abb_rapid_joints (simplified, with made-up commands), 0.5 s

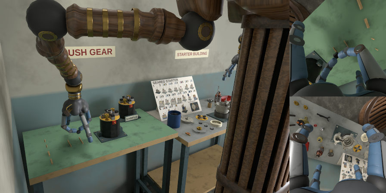R joints 107 64 -77 120 73 -113 -57, 389 -635 1061, 0 0 -100, 44 90 0, 195, tips 0 -110 179, 109 0 179, 0 109 179, -109 0 179. L joints 73 95 -124 105 86 -56 -50, 552 517 876, -1 0 -100, -14 99 0, 11, tips 0 15 163, 130 0 170, 0 -16 163, -122 0 174. Torso joints 401. Base. Camera -393 791 1373, 77 -56 -31, -58 -81 3
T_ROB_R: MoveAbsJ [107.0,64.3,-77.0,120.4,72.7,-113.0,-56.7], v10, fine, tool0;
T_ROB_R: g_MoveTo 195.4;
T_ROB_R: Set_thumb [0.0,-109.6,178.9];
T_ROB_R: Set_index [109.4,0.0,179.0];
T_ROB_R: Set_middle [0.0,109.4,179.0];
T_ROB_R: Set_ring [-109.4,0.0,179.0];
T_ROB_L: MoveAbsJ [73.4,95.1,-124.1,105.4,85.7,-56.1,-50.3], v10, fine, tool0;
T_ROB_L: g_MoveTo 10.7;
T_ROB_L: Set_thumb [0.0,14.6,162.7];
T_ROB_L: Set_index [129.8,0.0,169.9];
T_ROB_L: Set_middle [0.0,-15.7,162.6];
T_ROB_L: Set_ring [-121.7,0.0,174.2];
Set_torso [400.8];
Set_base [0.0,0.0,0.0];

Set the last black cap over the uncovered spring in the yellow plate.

T_ROB_R: MoveAbsJ [106.9,64.4,-76.8,120.4,72.9,-113.2,-56.6], v10, fine, tool0;
T_ROB_L: MoveAbsJ [71.2,102.3,-117.5,112.4,93.1,-62.2,2.5], v300, fine, tool0;
T_ROB_L: g_MoveTo 0.0;
T_ROB_L: Set_thumb [0.0,12.3,160.3];
T_ROB_L: Set_index [122.9,0.0,173.3];
T_ROB_L: Set_middle [0.0,-12.0,159.3];
T_ROB_L: Set_ring [-121.6,0.0,174.0];
Set_torso [398.6];
Set_base [0.0,-0.1,0.0];
